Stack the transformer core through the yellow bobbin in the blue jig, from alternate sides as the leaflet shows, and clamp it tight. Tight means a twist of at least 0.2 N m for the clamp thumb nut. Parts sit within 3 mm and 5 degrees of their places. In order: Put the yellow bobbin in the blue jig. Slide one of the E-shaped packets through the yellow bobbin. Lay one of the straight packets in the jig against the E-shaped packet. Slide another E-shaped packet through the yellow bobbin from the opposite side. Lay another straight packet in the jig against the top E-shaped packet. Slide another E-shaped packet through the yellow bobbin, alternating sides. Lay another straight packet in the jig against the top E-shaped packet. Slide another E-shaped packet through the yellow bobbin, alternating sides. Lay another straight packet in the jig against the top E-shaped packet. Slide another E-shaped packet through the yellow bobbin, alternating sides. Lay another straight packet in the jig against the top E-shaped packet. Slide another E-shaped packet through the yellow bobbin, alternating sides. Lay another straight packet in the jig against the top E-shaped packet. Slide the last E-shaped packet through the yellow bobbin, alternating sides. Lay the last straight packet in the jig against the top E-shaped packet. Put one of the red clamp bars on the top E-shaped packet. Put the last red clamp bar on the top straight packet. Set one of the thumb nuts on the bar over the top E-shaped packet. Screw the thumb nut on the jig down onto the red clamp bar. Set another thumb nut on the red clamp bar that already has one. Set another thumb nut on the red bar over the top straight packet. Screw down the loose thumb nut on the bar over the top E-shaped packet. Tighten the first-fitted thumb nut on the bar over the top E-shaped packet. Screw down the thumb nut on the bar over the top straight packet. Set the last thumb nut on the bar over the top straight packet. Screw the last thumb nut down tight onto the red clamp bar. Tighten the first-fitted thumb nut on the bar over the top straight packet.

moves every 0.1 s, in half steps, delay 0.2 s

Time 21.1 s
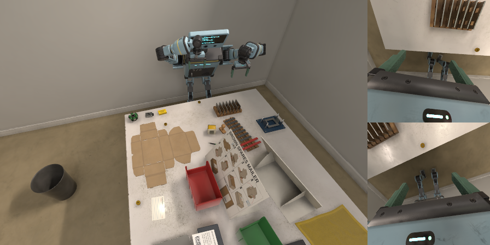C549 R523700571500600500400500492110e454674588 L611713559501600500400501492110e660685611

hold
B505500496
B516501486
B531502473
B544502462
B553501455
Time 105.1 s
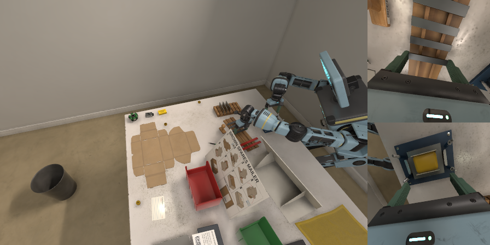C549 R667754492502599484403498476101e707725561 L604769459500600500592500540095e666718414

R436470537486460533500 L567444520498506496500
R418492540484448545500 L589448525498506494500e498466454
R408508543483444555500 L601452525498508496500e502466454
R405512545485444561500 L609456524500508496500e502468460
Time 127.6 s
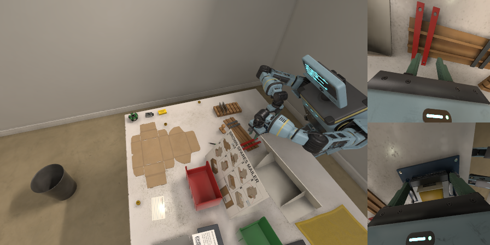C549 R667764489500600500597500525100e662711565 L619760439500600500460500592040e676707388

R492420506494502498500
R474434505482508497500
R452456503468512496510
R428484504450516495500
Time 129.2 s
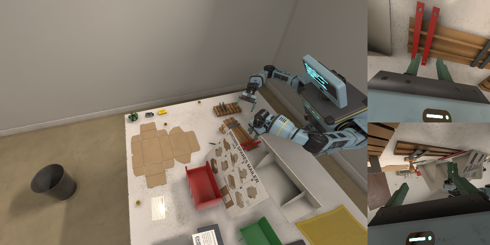C549 R615750499456535417590508456110e691733601 L619760439500600500460500592040e676707388

R477502517488520505500
R485504513492516504500
R483504515496516502500
R483504515496518500500
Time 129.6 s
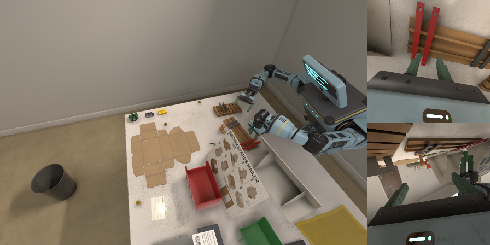C549 R608751503440523423579506440110e693732602 L619760439500600500460500592040e676707388

R483502517494518502500
R483504517494518502500
R483504517496518502500
R483504517496516502500
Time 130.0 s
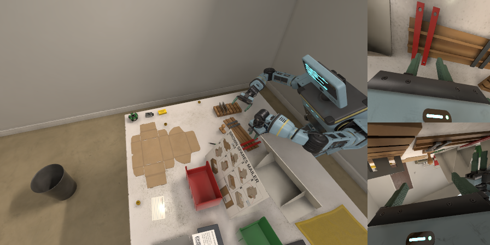C549 R605752507431520431571504430110e694741602 L619760439500600500460500592040e676707388

R472508529496526502500
R451518549496546498500
R443524561496554496500e503604446
R451522549498544496500e502606434
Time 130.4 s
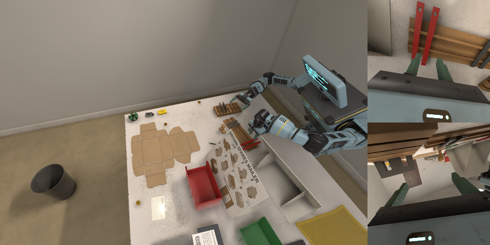C549 R600754512419518444557502418110e696750599 L619760439500600500460500592040e676707388

R464518534500530496500e504602420
R471514526500524496500e508608396
R479516519500518496500e507588402
R496500508502502500500 L498502500
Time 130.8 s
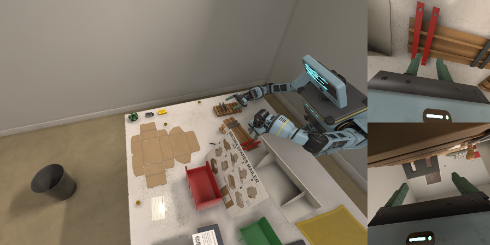C549 R590755523407518470531501405110e697772586 L619760439500600500460500592040e676707388

hold
hold
hold
hold
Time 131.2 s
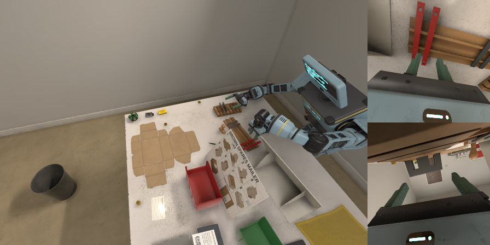C549 R590756523407519470531501405110e697772586 L619760439500600500460500592040e676707388

R500490500
R500478500
R500458500
R500442500
R500426500
